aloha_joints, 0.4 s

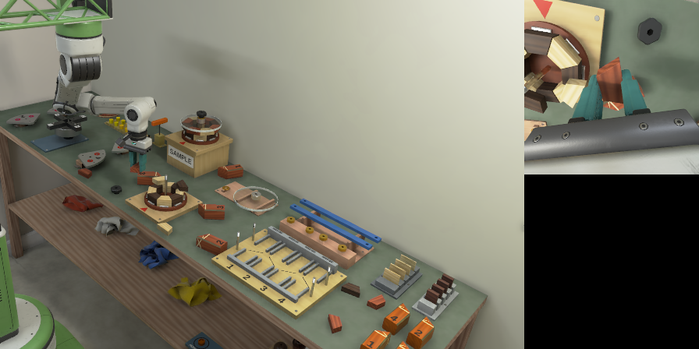R joints -80 53 120 139 -45 -102 -88, 517 -38 123, 0 0 -100, -38 92 0, 29. Torso joints 606. Base. Camera -529 -1588 1126, 66 58 -48, 70 -71 10
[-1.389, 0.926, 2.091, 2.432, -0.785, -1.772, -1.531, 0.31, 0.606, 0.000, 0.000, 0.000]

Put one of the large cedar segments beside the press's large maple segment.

[-1.080, 0.902, 2.033, 2.335, -0.796, -1.746, -1.789, 0.21, 0.605, 0.000, 0.000, 0.000]
